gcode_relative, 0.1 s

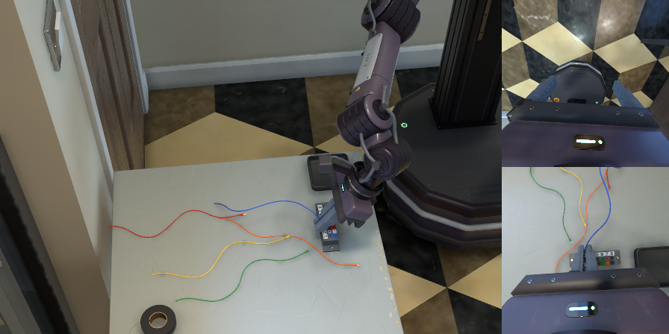R 635 -565 802, 0 -52 -86, -100 -1 1, 3. L 373 -40 729, 0 0 -100, 0 -100 0, 110. Camera 1498 -744 2027, -64 4 -77, 9 100 -3

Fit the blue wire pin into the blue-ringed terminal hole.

T1 G91 G1 X1.2 Y1.0 Z4.2 A0.0 B0.0 C1.5 S4.4
